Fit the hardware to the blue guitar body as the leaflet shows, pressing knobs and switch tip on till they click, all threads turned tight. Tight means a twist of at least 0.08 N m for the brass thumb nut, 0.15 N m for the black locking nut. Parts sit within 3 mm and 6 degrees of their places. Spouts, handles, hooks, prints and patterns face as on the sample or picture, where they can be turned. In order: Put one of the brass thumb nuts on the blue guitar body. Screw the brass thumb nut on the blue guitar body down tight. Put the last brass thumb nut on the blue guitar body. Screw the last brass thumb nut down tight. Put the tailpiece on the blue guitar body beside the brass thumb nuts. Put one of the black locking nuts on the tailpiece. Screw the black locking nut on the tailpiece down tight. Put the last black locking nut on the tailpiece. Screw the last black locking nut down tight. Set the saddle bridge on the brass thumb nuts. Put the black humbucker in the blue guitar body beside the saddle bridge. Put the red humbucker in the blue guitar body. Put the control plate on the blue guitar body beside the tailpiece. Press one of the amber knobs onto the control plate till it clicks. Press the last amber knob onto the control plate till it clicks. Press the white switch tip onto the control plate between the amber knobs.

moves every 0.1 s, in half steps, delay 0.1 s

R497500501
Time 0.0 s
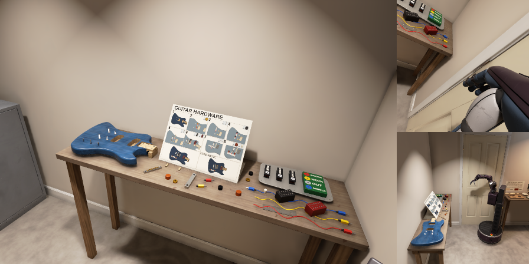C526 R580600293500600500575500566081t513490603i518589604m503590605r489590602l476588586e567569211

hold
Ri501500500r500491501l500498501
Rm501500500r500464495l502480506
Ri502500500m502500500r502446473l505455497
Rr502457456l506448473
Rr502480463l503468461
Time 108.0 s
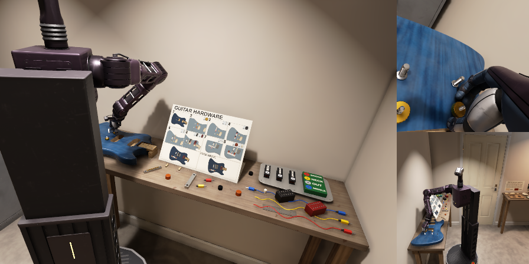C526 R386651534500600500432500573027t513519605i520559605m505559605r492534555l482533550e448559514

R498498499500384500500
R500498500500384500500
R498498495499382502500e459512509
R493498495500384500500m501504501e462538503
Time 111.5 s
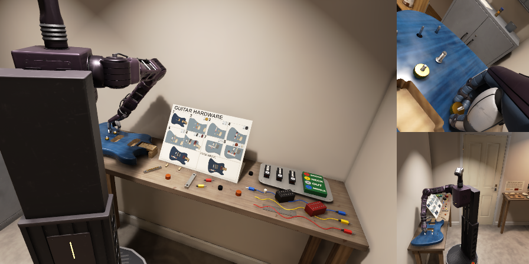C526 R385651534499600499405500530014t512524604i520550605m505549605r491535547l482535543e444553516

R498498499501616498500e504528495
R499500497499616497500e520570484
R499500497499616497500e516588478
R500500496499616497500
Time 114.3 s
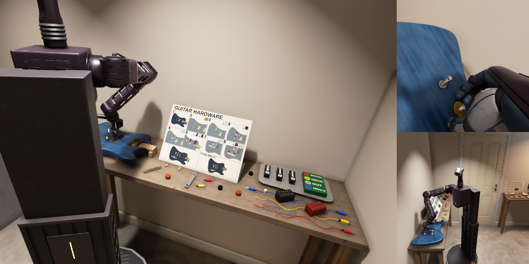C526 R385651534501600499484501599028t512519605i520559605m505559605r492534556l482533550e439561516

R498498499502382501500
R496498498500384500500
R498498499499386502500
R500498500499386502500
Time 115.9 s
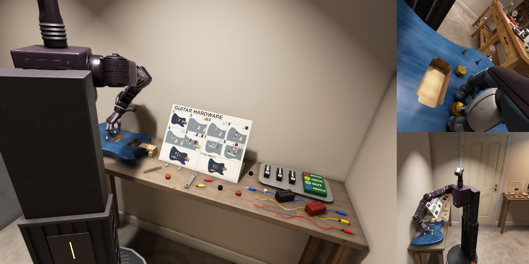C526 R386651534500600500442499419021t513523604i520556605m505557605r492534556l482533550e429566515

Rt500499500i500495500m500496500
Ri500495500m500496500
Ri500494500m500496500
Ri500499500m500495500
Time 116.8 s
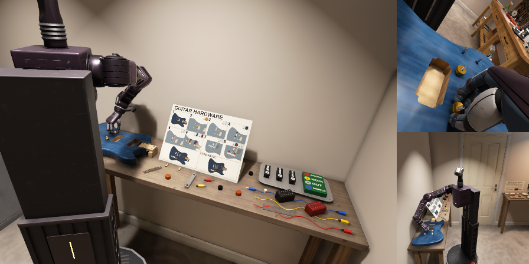C526 R385651534500600500441500419014t513525604i520551605m505552605r492534554l482533549e429566515

R498498499502602501500m500496499r500500498l501500498
R499498497502616501500i498494498r500500498
R498498499500616500500
R496498498499616502500t502510497i498493498m500495498r500500498l500500498
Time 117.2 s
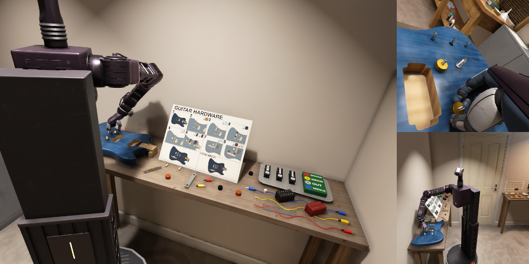C526 R386651534501600500402501482014t511525604i520550605m505552605r492534551l483533546e445559515

R494498498501616503500t503511497r500500498
R496498500501616503500t503512497i499493498r500500498l500500498
R497498501502616501500r500501498e480488507
R497498501501616498500l500501499e502528496
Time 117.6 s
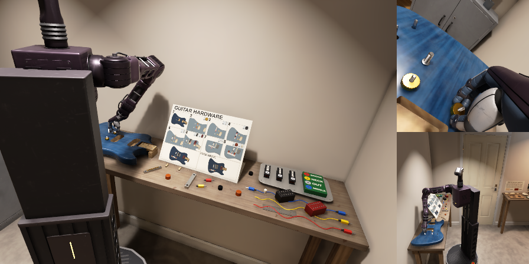C526 R385651534498600500418499557013t511524604i520549605m506550605r492534549l482533544e443553516

R498500499501616498500e521566485
R499500497499616497500e516588478
R499500497500616500500t504513496r499501499l500501499
R499500497500614500500e450558494
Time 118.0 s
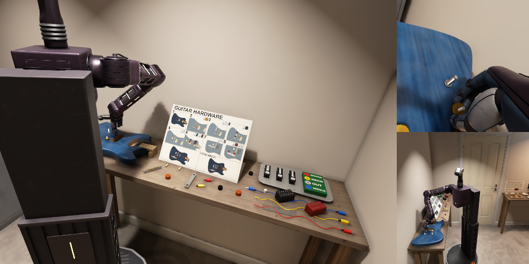C526 R386651534500600500482500598013t512525604i521550606m506551605r492535548l482534543e445567513

R497500497500616500500e416522508
R496500498499616497500e378474520
R496500498499616497500e362452518
R498500499501618498500t502510497r500501499e373454507
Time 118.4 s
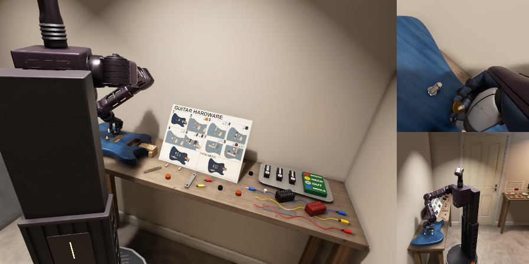C526 R386651534500600499547501588013t513526604i521550606m506551605r491535547l482535543e432568515

R496498498503590499500t501505499i499496499m500498499e412476497
R496498498502548501500t500501500i500501500m500501500r500499500
R496498498500514500500t500498500i500503500m500503500r500499501
Rt501496500i500505500m500504500
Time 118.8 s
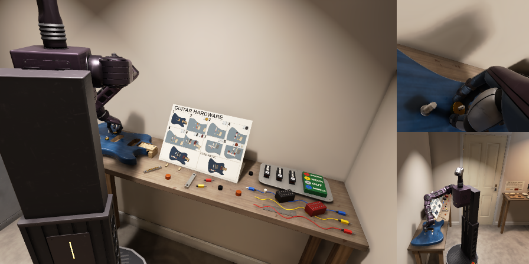C526 R386651534500600500584500554016t512524604i521552606m506553605r491535547l482535543e414562516

Rt501494500i500509500m500506500r500500502l500499502
Ri499507499r500499505l500498504
Rt500498500l500499503
Ri499501500r500500502
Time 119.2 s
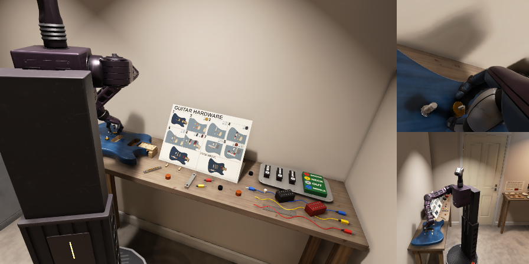C526 R386651534500600500584500554027t513519604i521559605m506558605r492534551l482533545e414562516

Rr500500502l500500501
Ri500499500l500500501
Ri500499500r500499502
Rr500500502l501500501
Rl501500501
R501500498500490500500l500500501
R501500498500454500500r500500501l500500501
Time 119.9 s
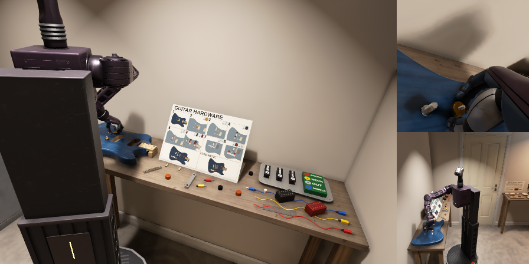C526 R386651534500600500583500555028t513519604i520559605m506559605r492534555l482533548e414562516

R501500498500416500500l500500501
R499498497500396500500l500500501e566490508
R499498497499390502500l500500501e589502505
R499500497499390502500e610518497
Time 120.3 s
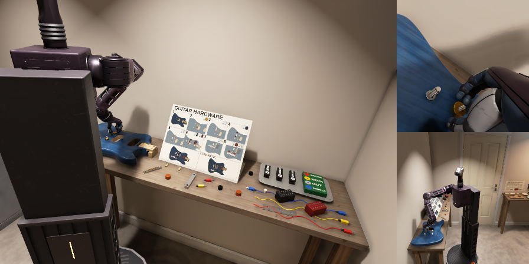C526 R385651534500600499535500594028t513519604i520559605m506559605r492534555l482533549e425559517

R501500498500388500500e618524487
R501500498502388501500e612516482
R500498500502388501500
R498498499501390503500
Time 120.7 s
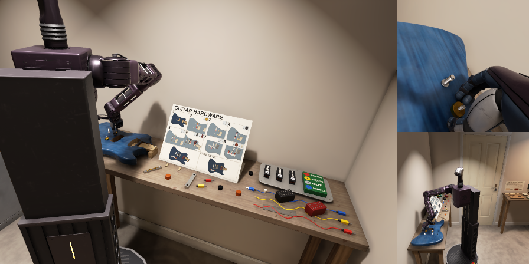C526 R386651534500600500461500592028t513519604i520559605m506559605r492534555l482533549e444561515

R496498498500390500500
R498500499500390500500
R500500500500388500500
R500500500499388502500
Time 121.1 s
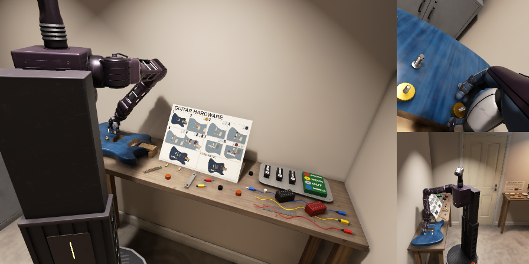C526 R385651534500600500409500541028t513519604i520559605m506559605r492534555l482533549e447555515

R500498500499390502500e471506507
R493498495498390499500e471524501
R495498496501400498500m500502501e471544501
R502500496499436497500
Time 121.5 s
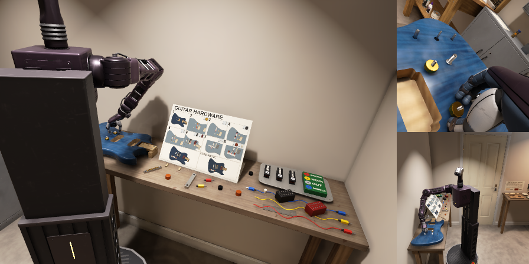C526 R385651534499600500403499477027t513519604i520559605m506559605r492534555l482533549e443557516

R503500497498474499500
hold
Rt500504500i500495500m500494500
hold
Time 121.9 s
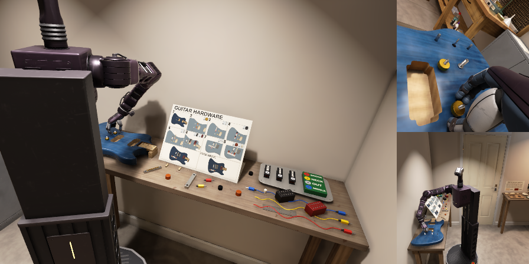C526 R386651534500600500409500458026t513520604i520558605m505559606r492534555l482533549e440561515

Rt500504500i500494500m500494500
Rt500504500i500494500m500494500
Ri500494500m500494500
Rt500501500i500499499m500496499
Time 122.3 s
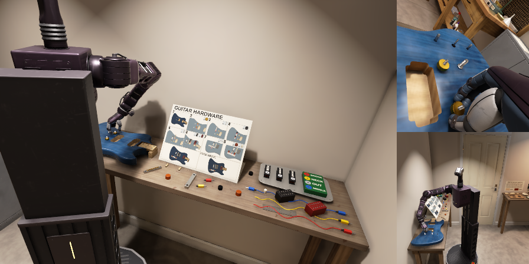C526 R385651534500600500409500459016t513523605i520552606m506551606r492534555l482533549e440561516

Rt500506499i499496499m500497498r500500499
Rt501513496i498493497m499494496r500500498l501500498
R501500498500510500500t501515495i498492497m499493496r500500497
R499500497500550500500t501511497i499493498m500494498e538494492
R499498497501592498500r500500498l500500498
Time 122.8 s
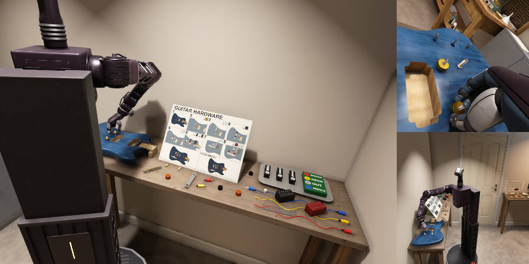C526 R386651534500600499405500469013t512525604i520552605m505551605r492534553l482533548e443560515

R496498498502616501500t502511497i499493498m500494498r500500498
R496498498499620502500t503513496m499493497r500500498l500500498
R496498498499622502500t503515495i498492497m499492496r500500498l501501498e491478505
R498498499500622500500t503517494i499492497r500500498e503516497
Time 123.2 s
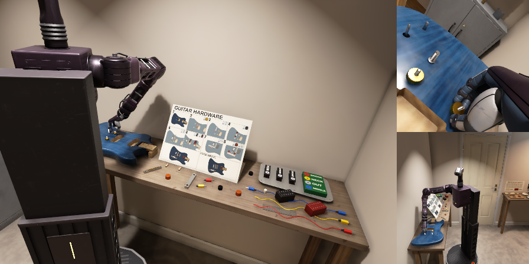C526 R385651534498600499411499546013t512524604i520550605m505550605r492533551l482534545e445554516

R498500499501622498500m500494497r500500498l500501498e521558485
R499500497499616497500r500501498e523584477
R501498498499598497500
R499498497499580497500
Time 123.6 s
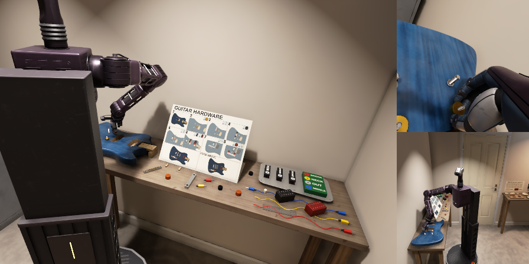C526 R386651534499600499468500595013t511525604i521551605m505551605r492534548l482535543e447566512

R499498497501570498500
R499498497500568500500t506516495m499492497r500501499l500501499e461524501
R498500499500566500500e453514504
R498500499500568500500e439496511
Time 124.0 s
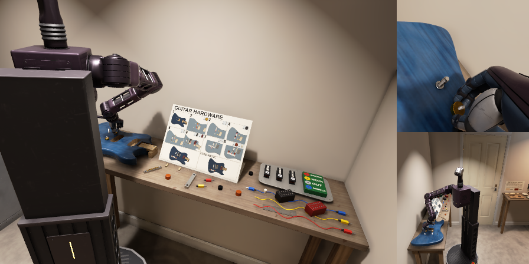C526 R386651534499600499514501599013t510525604i521550605m505552605r492535548l482535543e440571512

R499500497501568498500e421472518
R501500498501566498500e411454521
R501498498501566498500e416456514
R501498498500568500500t508515495m500491496r499501499e426468506
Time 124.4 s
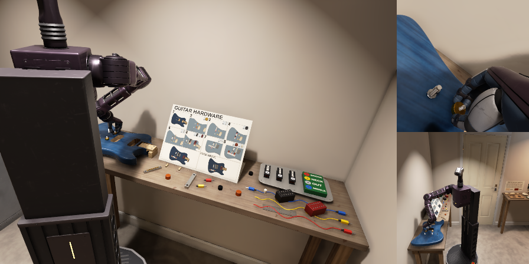C526 R385651534500600500556500583012t509526603i521549605m505551605r492535547l482536543e425565516

R501498498500568500500e433480500
R501498498500562500500t507511497i498496499m500493497r500501500e447486497
R502498496500540500500t502503499i499499499m500498499r501500500
Rt501499500i500501500m499501500r501499501
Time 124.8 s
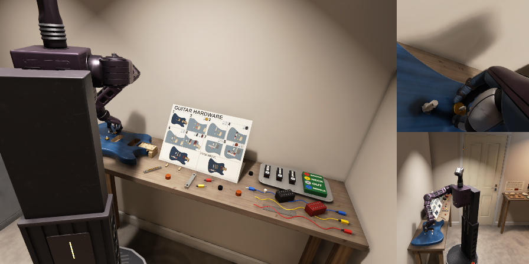C526 R386651534500600500583500555013t508525604i520550605m505552605r492536547l482536542e415562516

Rt501497500i501503500m499504500
Rt502495500i501506500m500507500
Rt504494501i500508500m500507500r499499502l500498502
Ri499506500m501504500r499499505l501498505
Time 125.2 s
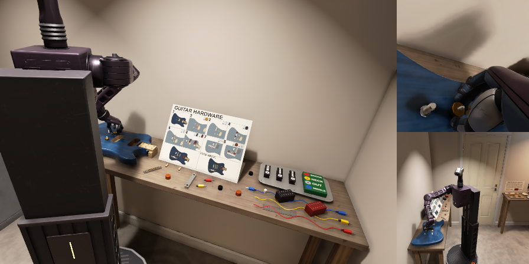C526 R386651534500600500584500554024t510520604i521556605m505558605r492535548l482535543e415562516

Rt502499501l500499503
R499500497t501501500l500500502
Rr500500502l500499502
Rt501501500l501499503
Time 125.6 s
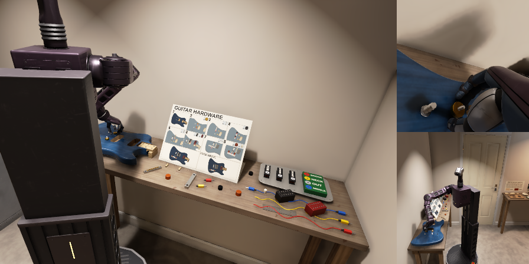C526 R386651534499600500584500554027t512519604i520559605m505559605r491534553l482534547e415562516

Rr500500502
Rr500500502
Rl500500501
R498500499500476500500l500500501
R498500499499434497500
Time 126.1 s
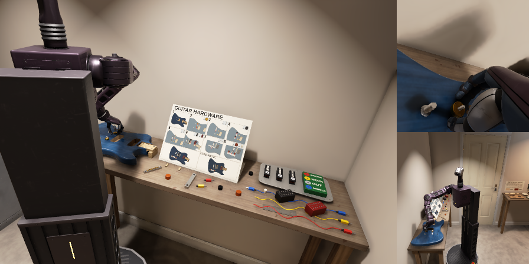C526 R386651534499600500584500555027t512520604i520559605m505559605r492534555l482533549e415562516

R499500497499402497500e551488508
R499498497500390500500e573494507
R499498497499416502500
R501498498502456501500e539498501
